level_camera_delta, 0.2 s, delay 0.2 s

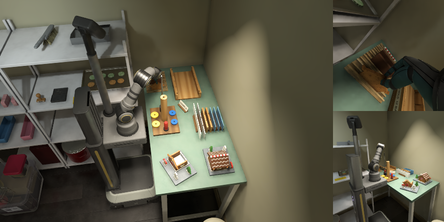R -91 1293 1386, 10 99 1, -14 0 99, 3, tips 13 28 105, 13 50 106, 5 37 62. Base. Camera 2243, -1 77 64, 100 1 0

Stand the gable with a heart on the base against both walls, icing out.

R500506500500500500497t501508497i501492498m500500500
